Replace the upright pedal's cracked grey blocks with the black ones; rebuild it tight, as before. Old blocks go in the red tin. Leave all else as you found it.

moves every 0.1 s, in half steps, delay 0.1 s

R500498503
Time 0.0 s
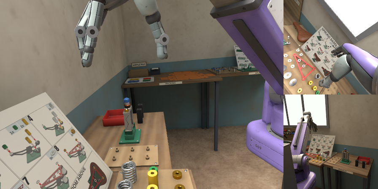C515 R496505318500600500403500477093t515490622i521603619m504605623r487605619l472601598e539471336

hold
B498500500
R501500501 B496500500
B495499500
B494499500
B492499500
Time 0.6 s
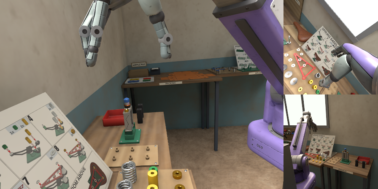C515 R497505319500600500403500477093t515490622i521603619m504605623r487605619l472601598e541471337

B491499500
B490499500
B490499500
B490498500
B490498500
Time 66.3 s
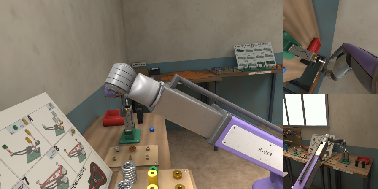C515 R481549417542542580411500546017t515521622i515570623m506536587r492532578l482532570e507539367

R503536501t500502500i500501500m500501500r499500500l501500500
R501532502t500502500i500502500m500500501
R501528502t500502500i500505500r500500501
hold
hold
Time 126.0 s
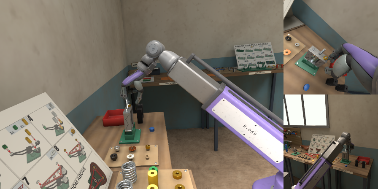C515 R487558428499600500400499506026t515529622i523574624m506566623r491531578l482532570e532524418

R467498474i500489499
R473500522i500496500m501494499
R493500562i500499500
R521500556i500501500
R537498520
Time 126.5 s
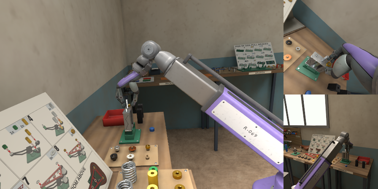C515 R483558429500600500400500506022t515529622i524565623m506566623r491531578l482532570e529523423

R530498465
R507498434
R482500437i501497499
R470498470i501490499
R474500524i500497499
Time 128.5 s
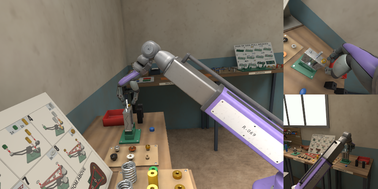C515 R482558431500600500400500506022t515529622i523566623m507566623r491531578l482532570e528523423

R536498491
R530498461
R507500434
R481500440i501496500
R469498473i501490499
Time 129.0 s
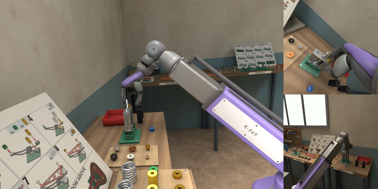C515 R486558423499600501400499506027t515529622i524568623m506572624r491531578l482532570e531524416

R474500524
R494500563i500499500
R519498557i500501500
R536498518
R530498465
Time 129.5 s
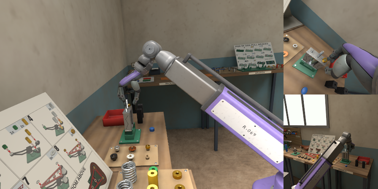C515 R486558430500600500400500506022t515529622i524566623m507566623r491531578l482532570e531523423

R509500433
R482500437
R469500473i500490499
R474500524
R492498564i500499500
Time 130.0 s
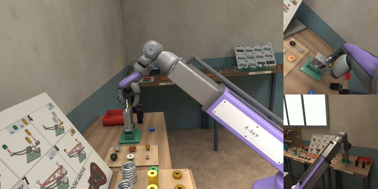C515 R483558423500600500400500506022t515529622i524565623m507566623r491531578l482532570e528524417

R519498557i500501500
R537498520
R530500465
R507500434
R480500436
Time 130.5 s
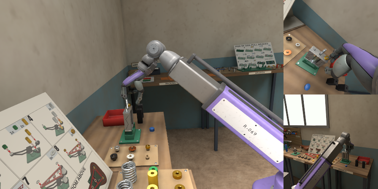C515 R487558425499600500400499506027t515529622i523575624m507566623r491531578l482532570e532524418

R468498471i500489499
R474500524i500496500m501494499
R494500563i500499500
R519498557i500501500
R536498518
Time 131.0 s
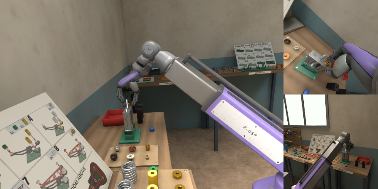C515 R484558430500600500400500506022t515529622i524565623m507566623r491531578l482532570e529523423

R530498465
R509500433m500501500
R481500438
R467498474i501489499
R474500524i500496500m501493499
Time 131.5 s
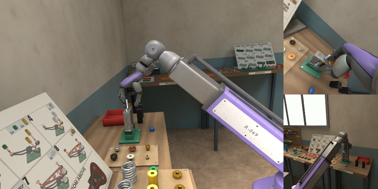C515 R484558422500600501400500506024t515529622i524566623m506569623r491531578l482532570e530524415

R494500563i500499500
R519500556i500501500m500499500
R531498518
R525498465
R507498434
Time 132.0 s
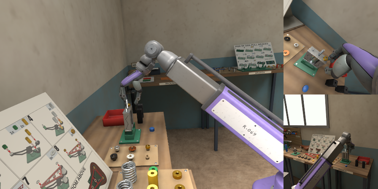C515 R486558429499600500400499506024t515529622i523569623m506566623r491531578l482532570e532524421

R483500439
R471498474i500492499
R477500529i500498500
R494498563
R519500556
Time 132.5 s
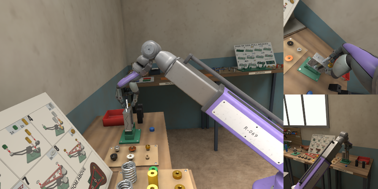C515 R483558429500600500400500506022t515529622i524566623m506566623r491531578l482532570e528523420

R534498519
R525498465
R507498434
R483500439
R472500476i499493499
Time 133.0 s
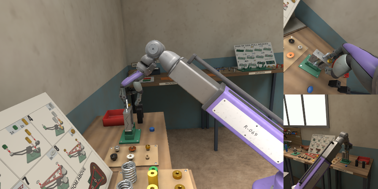C515 R485558422500600501400500506026t515529622i524568623m506571624r491531578l482532570e531524416

R477500529i499498499m500494498
R490500565
R500498558i500501500m500500499
R502498526m500501500
hold
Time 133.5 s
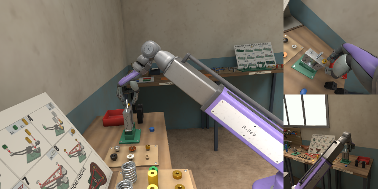C515 R482558431500600500400500506023t515529622i523566623m506566622r491531578l482532570e528523423

hold
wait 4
R501500497
hold
hold
R500498500
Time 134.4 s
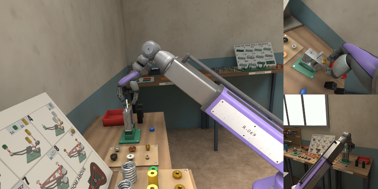C515 R482558430500600500400500506023t515529622i523566623m506566623r491531578l482532570e528523423

R503498501
R518498500
R532500493
R526500463
R507498434
R483498439
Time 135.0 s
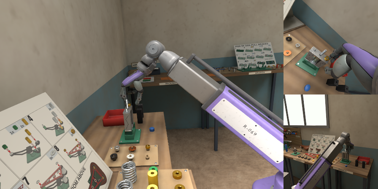C515 R486558425499600500400499506026t515529622i524571624m506568623r491531578l482532570e532524418

R471498472i500493499m500498500
R477500512i500497500m500494499
R492500529i500499500m500498500
R502500526i500501500
hold
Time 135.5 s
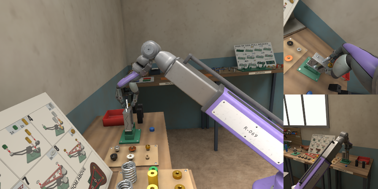C515 R483558425500600500400500506022t515529622i524565623m506566623r491531578l482532570e528523418

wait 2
Rt500503500i500499500m500498500
Rt500506500i500496500m500495500
Ri500496500m500495500
Rt500506500i500495500m500494500
Rt500505500i500495499m500494500
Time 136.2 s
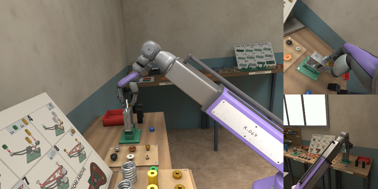C515 R482558425500600500400500506013t515533622i524563623m506561623r491531578l482532570e528524418

Rt500500499i500495499m500499500
Ri500496499
Ri500496499
Rt500506498i499500500m500496498r500500499
Rt501513496i499498499m500493497r500499496l501500498
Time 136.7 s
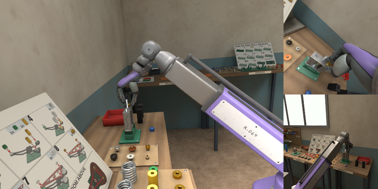C515 R482558425500600500400500506010t515533622i524557622m506559623r491531578l482532570e528524418

Rt502518493i499495498m499490496l502499496
Rt501515495m499491497r500499496
Rt501511497i499495499m500493498r500499496l502499496
R501496502r500499496l501499496
R500494500m500494497r500499496l501499496
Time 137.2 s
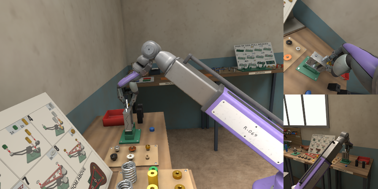C515 R483558425500600500400500506007t515536622i524558622m507558623r492530573l483531564e528523419

R502494499r500499496l501500496
R502496499r500499496l501500497
R502496499r500499496l501500497
R500496500r500499496l500500498
R500496500
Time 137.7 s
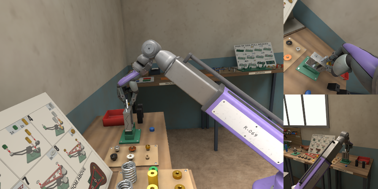C515 R483557425500600500400500506007t515536622i524557622m506558623r492528568l484530558e528523418

R500496500r500500496l500501499
hold
hold
hold
R510482502
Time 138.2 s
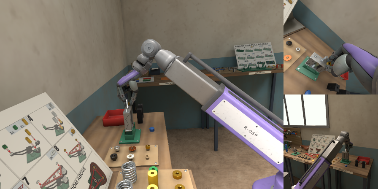C515 R483557425500600500400500506007t515536622i524557622m506558623r492528565l483531557e528522418

R523470502t501510496i499496499m500495498r500501498
R553474503
R575492494500496500500t500509497
R571504463500488500500
R547510423499476498500t501510497
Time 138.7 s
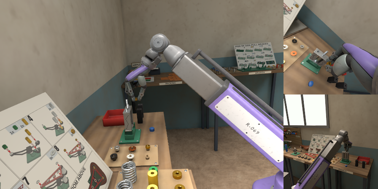C515 R495553423499600500400499503007t515535622i524557622m507558623r492529564l483531556e539520417

R524510399499470498500t501512496
R512514394499468498500t502513495i499495498m499494497
R507522392500468500500
R506534394498468501500
R502550401497470499500t501511496
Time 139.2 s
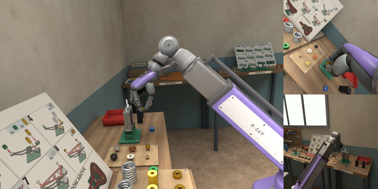C515 R498559396499600501403500475007t515536622i524558622m506558623r492529564l483531556e542525402

R501560408497470499500
R500568415499472498500
R502570423500474500500
R501572444498482501500
R500568464498488501500
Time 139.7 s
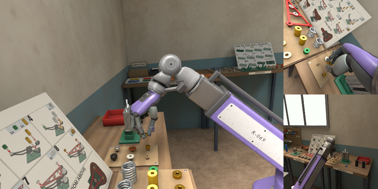C515 R499574379500600501410500457007t515536622i524558621m506558623r492529564l483531556e541540390

R499556485
R500542496
R501524502
hold
hold
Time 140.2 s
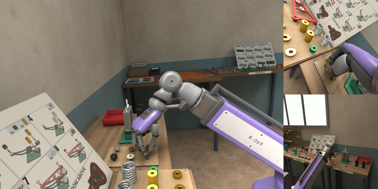C515 R499584377500600500411500455007t515536622i524558621m506558623r492529564l483531556e542548389

hold
R500500500
R501504502
R501506502
R501510502
R500510500
R500512500
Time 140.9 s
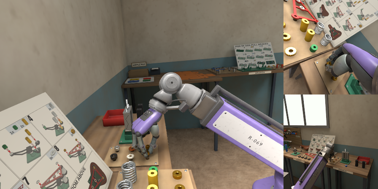C515 R499585377500600500411500455007t515536622i524558621m506558623r492529564l483531556e542550389

R500508500
hold
hold
hold
Rt500505498i499497499m500497499r500500499
Rt500501500i500501500m500501500r500500501l501500500
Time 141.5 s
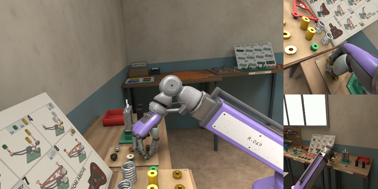C515 R499587377500600500411500455007t515536622i524558621m506558623r492529564l483531556e542551389

Rt500499500r499500500l499500500
Rr500500499l499500500
Rt500499500i500501500m500501500r500500499l500500501
Rl501500500
Rt500495500i500505501m500506500r500500501l501500501
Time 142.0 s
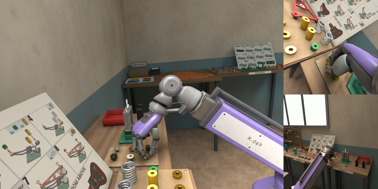C515 R499587377500600500411500455011t515534622i524560622m506560623r492529564l483531557e542551389

Rt500491500i500511501m500510500r500500505l500500506
Rt500489500i500515501m500512500r499501510l500499507
Rt500491500i500512501m500509500l500501507
Rt500495500i500506500r499502506l500501504
Rr500502504l500502507
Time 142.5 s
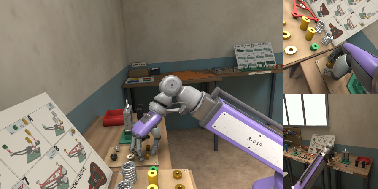C515 R499587377500600500411500455037t515522622i524575623m506573623r491530574l483531564e542551389

Ri500499500r500501503
Rm501500500l500501502
R501488502i500498500l500500502
R501468502500502500500l500500502
R496442511500506500500
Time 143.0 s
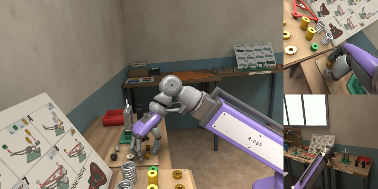C515 R499585377500600500411500455039t515521622i524574623m507574623r491531578l482532569e542549389

R490422525500514500500
R482416545500526500500
R475418562500536500500
R468424571500542500500
R467426577500546500500
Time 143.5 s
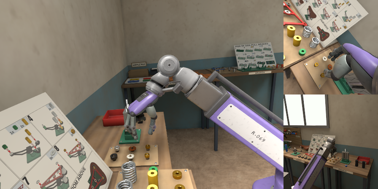C515 R495567386500600500404500473038t515521622i524574623m507574623r491531578l482532570e538532394

R466430580500544500500
R465438587500540500500
R464452589500530500500
R464472594503518501500
R468492585
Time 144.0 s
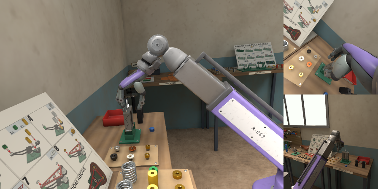C515 R485552409500600499400500505038t515521622i524574623m507574623r491531578l482532570e531519405

R476510568
R483524542
R492532520
R498534505
R500534500
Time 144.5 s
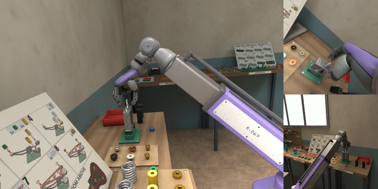C515 R481557418500600500400500505038t515521622i524574623m507574623r491531578l482532570e527523413

R500526500
R502512499
hold
hold
hold
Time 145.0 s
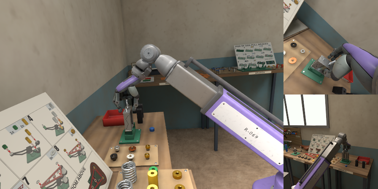C515 R481561418500600500400500505038t515521622i524574623m507574623r491531578l482532570e528526413

Rt500504500i500497500m500496500
Rt500506500i500495500m500494500
Ri500495500m500494500
Rt500505500i500495500m500494500
Rt500505500i500495500m500494500
Rt500499500i500495500m500494500
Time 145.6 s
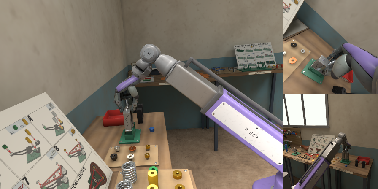C515 R481561418500600500400500505024t515527623i524566623m507565623r491531578l482532570e528526413

Ri500495500m500499500
Rt500505499i499499500m499497499
Rt501513497i499498499m499496498r500499497l500500499
Rt502517495i499496499m499493497r500499496l501499496
R500494500t502517495i499493498m500492497r500499496l502499496
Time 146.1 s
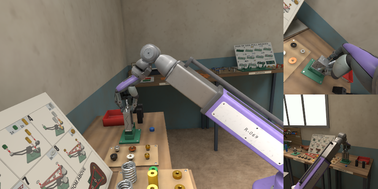C515 R481561418500600500400500505022t515528622i524565623m506564623r491531577l482532568e528526413

R500482500t501515495r500499496l502500496
R500466500r500499496l502500496
R501452502r500499496l501499496
R501446502r500499496l500499496
R500448500r500499496l500499497
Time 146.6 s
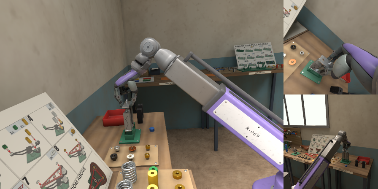C515 R481553419500600500400500505021t515528622i524564623m507564623r492529571l484530561e527519413

R500462500r500499496l500500497
R500480500r500499496
Rr500500496
Rr500500496l500501499
hold
R500498496
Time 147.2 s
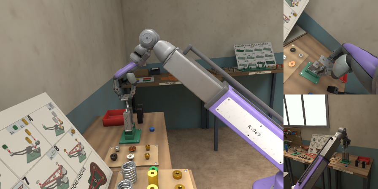C515 R481548419500600500400500505021t515528622i524564623m507564623r492528566l483531557e527515413

R495498476
R489498452t500515496r500501498l501500500
R481500422
R475504405
R470520394
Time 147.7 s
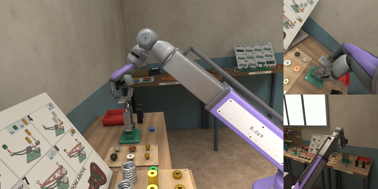C515 R478548405500600501400500505021t514528622i524564623m507564623r492529565l483531556e524515402

R467540398497498499500
R469564410
R473582428498496501500
R484598454
R493604477
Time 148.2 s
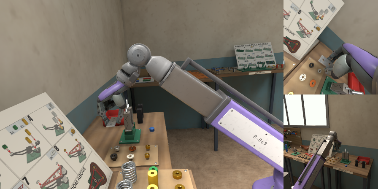C515 R471565385500600500400500504021t514528622i524564623m507564623r492529565l483531556e519529386

R499594494
R500576500
R500556500
R501538502
R503522501
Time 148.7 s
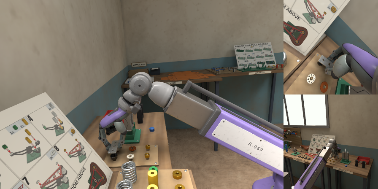C515 R471582384500600500400500503021t514528622i524564623m507564623r492529565l483531556e520545385

R503516501
hold
R500502500t502515495i499494499r500500498
hold
hold
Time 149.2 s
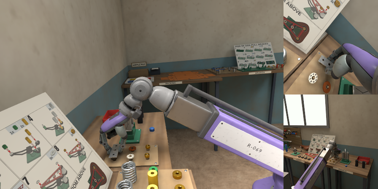C515 R471585384500600500400500504021t515528622i523565623m507564623r492529564l483531556e520547385

Rt501507498i500497499m500496498r500500499
Rt499500500i500499500m500499500r500500501
Rt499499500i500501500m500501500
hold
Rt500499500i500501500m500501500r500500499
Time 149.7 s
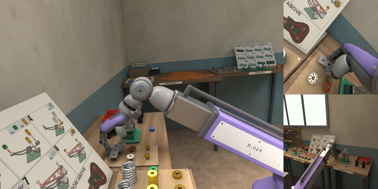C515 R471585384500600500400500504025t514526622i524566623m507566624r492529566l484531556e520547385

Ri500501500m500501500
Rt500495500i500505500m500505500r499500500l500500501
Rt501493500i500509500m500509500r499500503l499500506
Ri500509500m500509499r499502506l500499507
Ri500505500r500502508l499501507
Rr500501506l500501504
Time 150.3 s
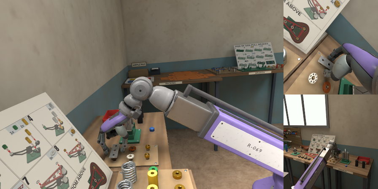C515 R471585384500600500400500504042t515519622i524576623m507576623r492530572l483530563e520547385

Rr500500505
R501488502r500501504l500501506
R501466502
R502440504t500501500
R504414507
